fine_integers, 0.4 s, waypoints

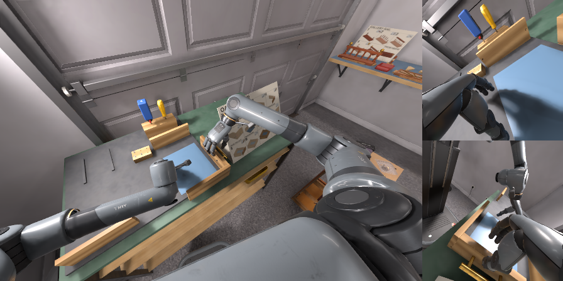R 488 -187 120, 0 0 -100, -28 96 0, 40, tips 17 19 124, 26 75 125, 6 75 125, -15 75 121. L 483 64 42, 1 -1 -100, -93 -37 0, 89, tips 17 6 124, 28 -99 125, 6 -100 124, -17 -100 121. Base. Camera 124 -26 633, 62 -22 -75, -33 -94 0
48807,-18673,12045,-4444,31077,39,3977,1673,1874,12364,2611,7530,12493,560,7472,12511,-1513,7542,12102,48343,6377,4207,25949,-17633,148,8903,1654,593,12381,2839,-9931,12482,560,-9988,12430,-1736,-10012,12139,0,0,0

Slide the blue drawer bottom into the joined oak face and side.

48792,-18655,12052,-4443,31075,34,3955,1683,1894,12366,2593,7536,12490,560,7477,12508,-1496,7553,12101,48359,6493,5333,25940,-17647,142,8926,1663,626,12384,2797,-9936,12486,560,-9970,12432,-1747,-10030,12136,0,0,3
